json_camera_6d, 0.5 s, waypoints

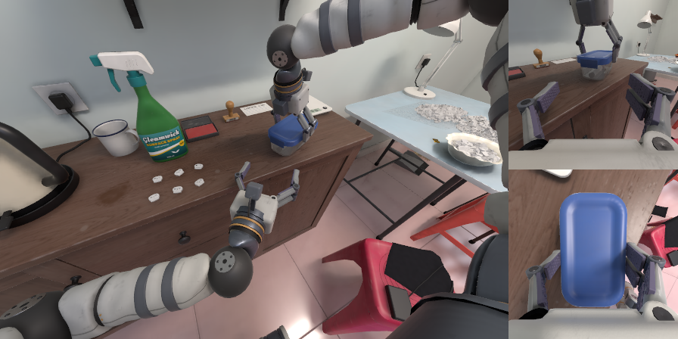R 117 -127 520, 26 45 86, 74 48 -47, 97. L 40 4 419, 33 -65 68, 94 24 -23, 108. Camera 346, 0 -70 -72
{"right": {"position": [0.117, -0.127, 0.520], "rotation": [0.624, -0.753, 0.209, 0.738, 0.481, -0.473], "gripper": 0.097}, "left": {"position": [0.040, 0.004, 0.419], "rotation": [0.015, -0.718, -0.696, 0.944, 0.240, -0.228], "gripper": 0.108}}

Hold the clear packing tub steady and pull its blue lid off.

{"right": {"position": [0.089, -0.115, 0.466], "rotation": [0.440, -0.846, 0.301, 0.880, 0.340, -0.332], "gripper": 0.088}, "left": {"position": [0.040, 0.004, 0.418], "rotation": [0.015, -0.718, -0.696, 0.944, 0.240, -0.228], "gripper": 0.108}}
